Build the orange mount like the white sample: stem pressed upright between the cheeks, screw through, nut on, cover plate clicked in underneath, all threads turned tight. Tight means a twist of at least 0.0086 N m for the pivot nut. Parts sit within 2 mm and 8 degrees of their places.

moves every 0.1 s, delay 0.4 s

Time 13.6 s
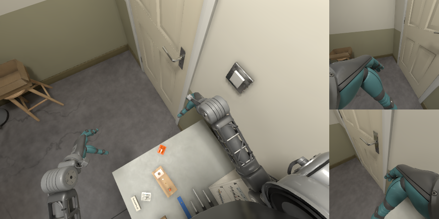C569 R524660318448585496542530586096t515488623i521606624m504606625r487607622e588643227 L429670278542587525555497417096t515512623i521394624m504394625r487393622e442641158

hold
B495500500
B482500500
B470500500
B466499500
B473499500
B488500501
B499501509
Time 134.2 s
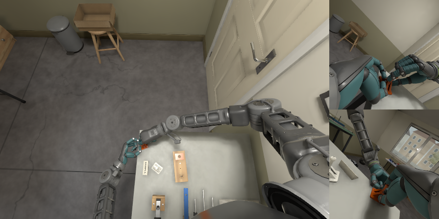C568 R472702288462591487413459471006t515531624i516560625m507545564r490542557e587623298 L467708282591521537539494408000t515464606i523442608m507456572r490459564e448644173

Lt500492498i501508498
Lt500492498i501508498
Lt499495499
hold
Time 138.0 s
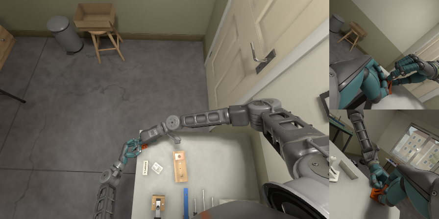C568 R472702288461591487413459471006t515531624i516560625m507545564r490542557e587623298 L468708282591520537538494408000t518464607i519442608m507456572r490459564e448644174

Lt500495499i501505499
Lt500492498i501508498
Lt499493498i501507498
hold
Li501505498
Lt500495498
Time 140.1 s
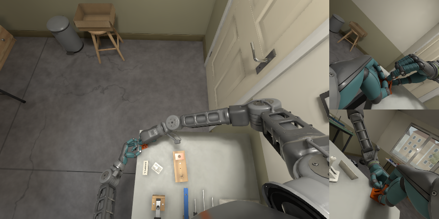C568 R472702288461591487413459471006t515531624i516560625m507545564r490542557e587623298 L468708282591520537539494408001t519465606i519441608m507456572r490459564e448644174

Lt499501500i499499500m499500502r500501502
hold
hold
L501501500
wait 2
Rt500507498
hold
Lt500498500i500502500
Lt500495500i501505500
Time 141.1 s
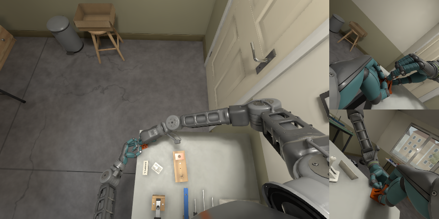C568 R472702288461591487413459471006t515531624i516560625m507545564r490542557e587623298 L468708282591521537539494408003t518466606i518440608m506456574r490460566e448644174

hold
Li501505500
Lt500501501i500505500
Lt500502499i500501499
Lt500500498i500501498m500500497r500500498
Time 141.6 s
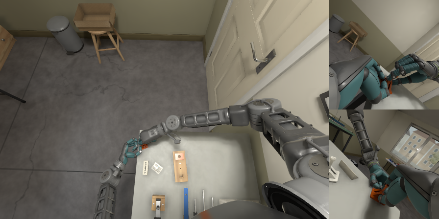C568 R472702288461591487413459471006t515531624i516560625m507545564r490542557e587623298 L468708282591521537539494408000t518464606i518442608m506456574r490460566e448644174

Lt500500499r500500497
Lt500498500i500503500m500500497r500500497
Li500503500m500500497r500500497
Lm500500497r500499498
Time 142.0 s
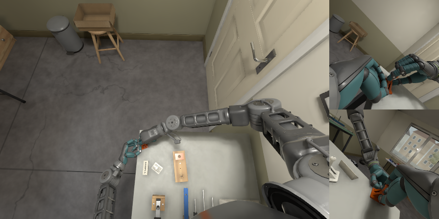C568 R472702288461591487413459471006t515531624i516560625m507545564r490542557e587623298 L468708282591521537539495408000t517463606i519446608m506456574r490460566e448644174

Lt500498499r500499498
Lt500497499m500500498
Lr500499498
hold
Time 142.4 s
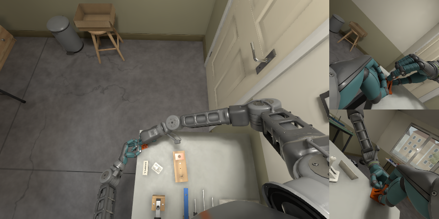C568 R472702288461591487413459471006t515531624i516560625m507545564r490542557e587623298 L468708282591521537539495408000t518463606i519447608m506456570r490460562e448644174

Lm500500499
Li501503498
hold
hold
hold
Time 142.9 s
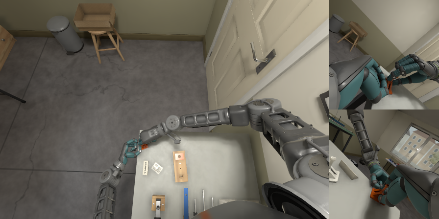C568 R472702288462591487413459471006t515531624i516560625m507545564r490542557e587623298 L468708282591521537539494408000t517462606i519447608m506456567r490458559e448644174

Li500502499m500500501r500500501
Lt500502500i501497500m500500502r500500502
Lt500504500i501495500m500500503r500500503
Li500496500m500500503
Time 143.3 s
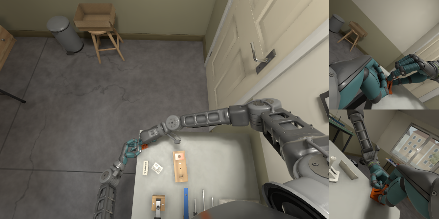C568 R472702288462591487413459471006t515531624i516560625m507545564r490542557e587623298 L468708282591521537539494408000t517462606i519447608m506456566r490458559e448644174

Lt501502500i499498500r500501502
Li498499500m500500502
Lt502500500m500500502r500500502
Lt501499500i500502500
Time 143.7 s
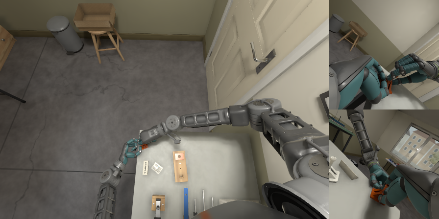C568 R472702288461591487413459471006t515531624i516560625m507545564r490542557e587623298 L468708282591520537538494408000t517465606i520443608m506456569r490458561e448644174

Lt501496499i501506499
Lt500493499i501508499m500500501r500500501
Lt499494499i501507499
hold
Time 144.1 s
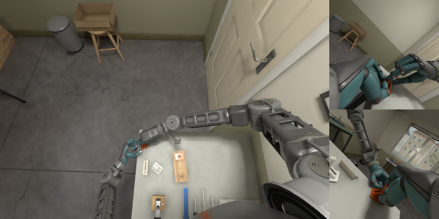C568 R472702288461591487413459471006t515531624i516560625m507545564r490542557e587623298 L468708282591520537539494408002t519466606i518442608m506456572r490459564e448644174

Lt499496498i501504498m500499501
Lt499495498
Lt498495498i501505497r500500501
hold
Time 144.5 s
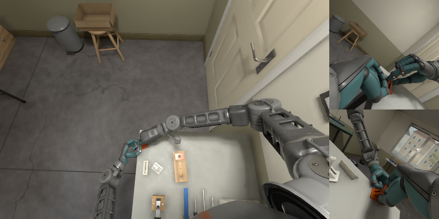C568 R472702288461591487413459471006t515531624i516560625m507545564r490542557e587623298 L467708282591521537539494408000t519462606i519447608m506456572r490459565e448644174

hold
Rt502507499i501495499 Lt499495498i501505498
hold
Lt498499499i502501499
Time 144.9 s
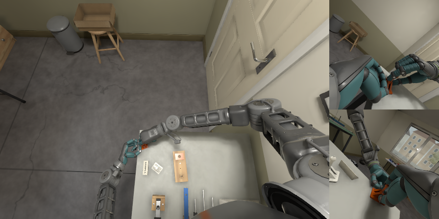C568 R472702288462591487413459471006t515531624i516560625m507545564r490542557e587623298 L467708282591521537539494408000t517462607i520447608m506455573r490459565e448644174

Lt496502499i503498499
Lt496503499i503497499
Lt497503500i501497500m500500501
L499501499t500503500i498497500
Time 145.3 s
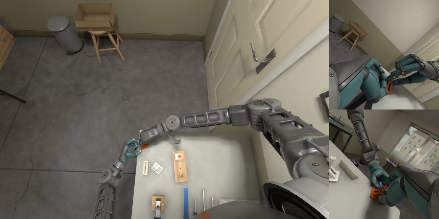C568 R472702288462591487413459471006t515531624i516560625m507545564r490542557e587623298 L467708282591520537539494408000t516462607i521447608m506455573r490459566e448644174

Lt503503501i496497501
Lt504503501i495498500
Lt503501500i497501500
Lt502498499i499504499
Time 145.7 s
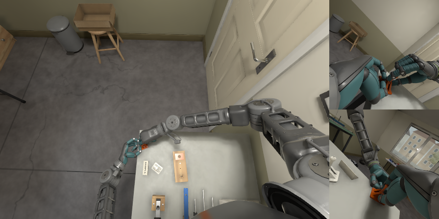C568 R472702288462591487413459471006t516531624i516560625m507545564r490542557e587623298 L468708282591520537538494408000t515463605i524444607m506455574r490459566e448644174

Lt501494499i501507499
Lt500493499i501507499
Li501505499
Lt499496499
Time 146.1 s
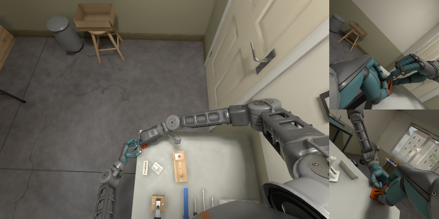C568 R472702288462591487413459471006t516532624i516560625m507545564r490542557e587623299 L468708282591521537538494408001t518465606i518443608m506455574r490459566e448644174

hold
Lt499496498
hold
Li501505498
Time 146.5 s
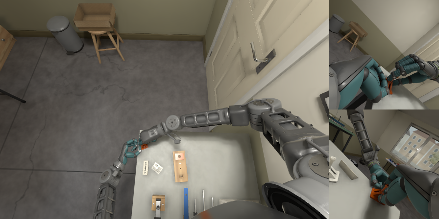C568 R472702288462591487413459471006t516531624i516560625m507545564r490542557e587623299 L467708282591521537539494408000t519462606i519447608m506455574r490459566e448644174

Lt499496498
hold
hold
Lt499501499i501498499
Lt498503499i502496499
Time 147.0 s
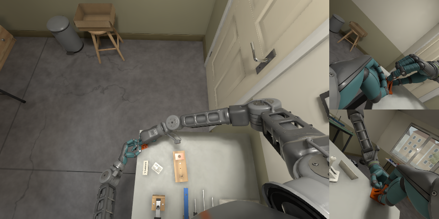C568 R472702288462591487413459471006t516531624i516560625m507545564r490542557e587623299 L467708282591521537539494408000t518462607i520447608m506455574r490459566e448644174

Li501496500
Lt500503500i500497500
Lt502502500i498498500
Lt503502500i497499500
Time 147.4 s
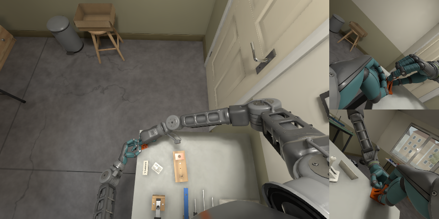C568 R472702288462591487413459471006t516531624i516560625m507545564r490542557e587623299 L467708282591520537539494408000t517462607i520447608m506455574r490459566e448644174

L499500499t503500500i498500500
Lt501499500i499503500
Lt500495499i500506499
Lt500493499i501508499
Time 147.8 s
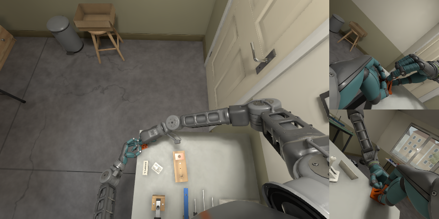C568 R472702288462591487413459471006t516531624i516560625m507545564r490542557e587623299 L468708282591520537538494408001t516465606i521443607m506455574r490459566e448644174

Lt499494499
hold
L501500500i501504498
hold
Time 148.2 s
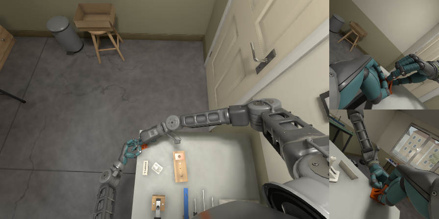C568 R472702288462591487413459471006t516531624i516560625m507545564r490542557e587623299 L467708282591520537539494408000t519464605i519445607m506456574r490459566e448644174

hold
hold
hold
hold
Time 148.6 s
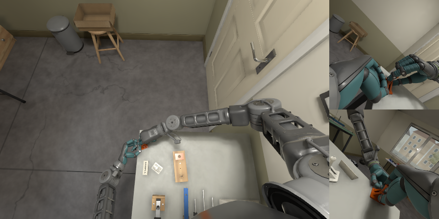C568 R472702288462591487413459471006t516531624i516560625m507545564r490542557e587623299 L467708282591521537539494408000t518462606i519447609m506456574r490459566e448644174

hold
Lt500501500i500500499
Lt500503499i501497499
Lt500504500i501495500
Lt500503500i500496500
L499500499t501502500i499498500
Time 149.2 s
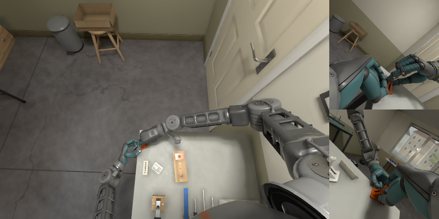C568 R472702288462591487413459471006t516531624i516560625m507545564r490542557e587623299 L467708282591520537539494408000t518462606i519447608m506455574r490459566e448644174

hold
Lt501500500i499500500
Lt501499500i500502500
Lt500496499i500505499
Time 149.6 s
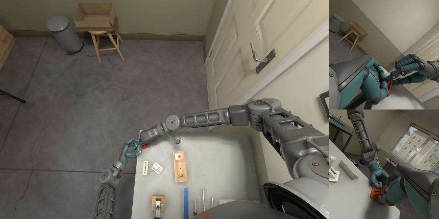C568 R472702288462591487413459471006t516532624i516560625m507545564r490542557e587623299 L468708282591520537538494408002t518465606i520442608m506455574r490459566e448644174

Lt500493499i501507499
Lt499493499i501507499
hold
L500500500
Lt500496498
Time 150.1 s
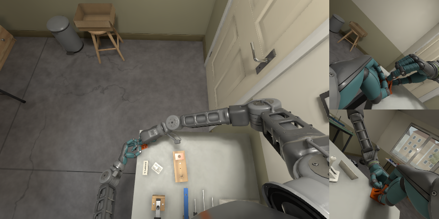C568 R472702288462591487413459471006t516532624i516560625m507545564r490542557e587623299 L467708282591520537539494408000t519464605i519445607m506455574r490459566e448644173

hold
hold
hold
hold
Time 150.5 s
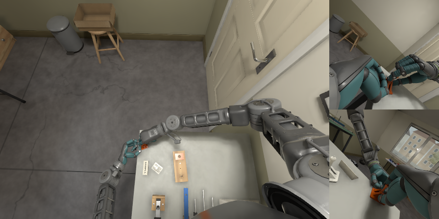C568 R472702288462591487413459471006t516531624i516560625m507545564r490542557e587623299 L467708282591521537539494408000t518462607i519447609m506455574r490459566e448644174

hold
Lt501496498
Lt501499498i500502498
Lt500502499i499497499
Lt500504499i499495499
hold
Li501498500
Lt499501500
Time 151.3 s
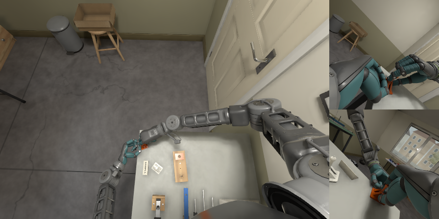C568 R472702288462591487413459471006t516532624i516560625m507545564r490542557e587623299 L467708282591520537539494408000t518462606i519447608m506455574r490459566e448644174

hold
Lt501500500
Lt500500501i499499500r500501500
Li499498500m500501500
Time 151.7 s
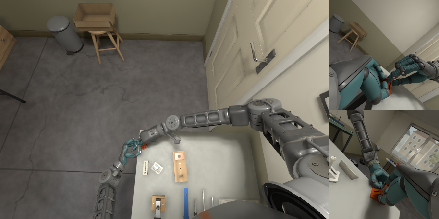C568 R472702288462591487413459471006t516532624i516560625m507545564r490542557e587623299 L467708282591520537539494408002t518466605i519442608m506455574r490459566e448644174

Li499498500
Rt500507498 L500500499
L501500498
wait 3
R500500500
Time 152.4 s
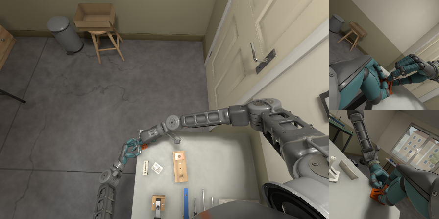C568 R472702288462591487413459471006t516532624i516560625m507545564r490542557e587623299 L467708282591520537539494408003t518466606i519440608m506456574r490460566e448644173

hold
hold
hold
hold
hold
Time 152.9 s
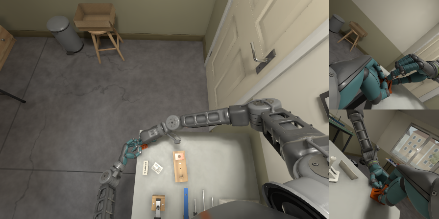C568 R472701288462591487413459471006t515532624i516560625m507545564r490542557e587623299 L467708281591521537539494408003t518466606i518440608m506456574r490460566e448644173

hold
Rt501506498
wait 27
Rt502506499
hold
hold
hold
Rt501507498
hold
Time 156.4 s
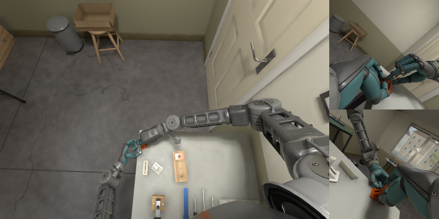C568 R472701288461591487413459471006t516532624i516560625m507545564r490542557e587623299 L467708281591521537539494408003t518466606i518440608m506456574r490460566e448644173

hold
hold
Ri500494498
hold
hold
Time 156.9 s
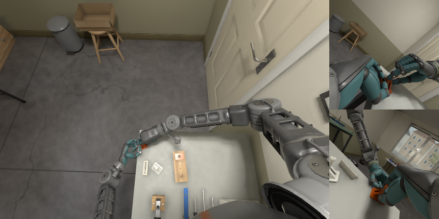C568 R472701288461591487413459471006t516532624i516560625m507545564r490542557e587623299 L467708281591521537539494408003t518466606i518440608m506456574r490460566e448644173

hold
hold
Rt500506499
hold
hold
Rt501506498
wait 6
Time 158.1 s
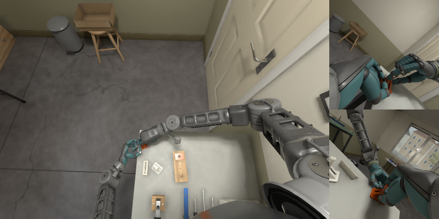C568 R472701288461591487413459471006t515532624i516560625m507545564r490542557e587623299 L467708281591521537539494408003t518466606i518440608m506456574r490460566e448644173

hold
Ri501494499
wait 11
Rt500506498
hold
hold
Rt501506499
hold
hold
hold
L501500499
L501500498
R500502499 L501500498
hold
L501500499
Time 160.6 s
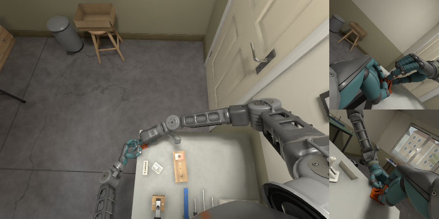C568 R472701288461591487413459471006t515532624i516560626m507545564r490542557e587623299 L467708281591521537539494408003t518466606i518440608m506456574r490460566e448644173

hold
hold
hold
hold
hold
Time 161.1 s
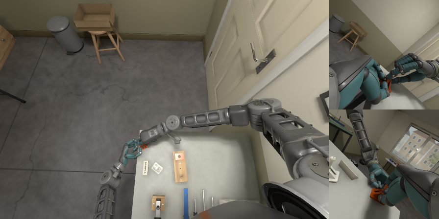C568 R472701288461591487413459471006t515532624i516560626m507545564r490542557e587623298 L468708281591521537539494408003t518466606i518440608m506456574r490460566e448644172

L501500499
hold
hold
L501500499
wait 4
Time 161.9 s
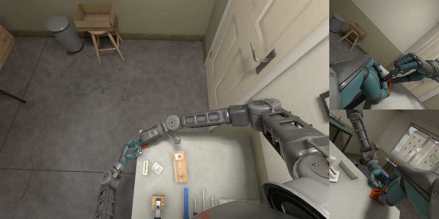C568 R472701288461591487413459471006t515532624i516560626m507545564r490542557e587623298 L468708280591521537539494408003t518466606i518440608m506456574r490460566e448644172

L501499499m499501500
hold
hold
Li499501500
L500499500m500499500
